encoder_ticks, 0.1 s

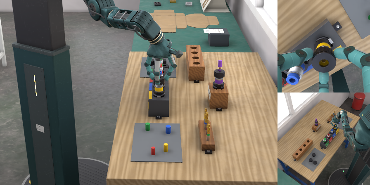R joints 110 47 52 37 -86 109, -53 -544 144, -1 1 -100, -79 61 1, 41, tips 0 -30 151, 25 15 152, -24 14 151. Torso joints 796. Base. Camera -1470 -1361 849, 76 49 -42, 54 -84 -1
3302,2578,2640,2471,1070,3288,41,0,-30,151,25,15,152,-24,14,151,796,0,0,2048

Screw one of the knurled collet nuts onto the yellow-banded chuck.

3308,2645,2504,2499,1009,3103,28,0,-23,149,14,8,148,-14,8,147,796,0,0,2048
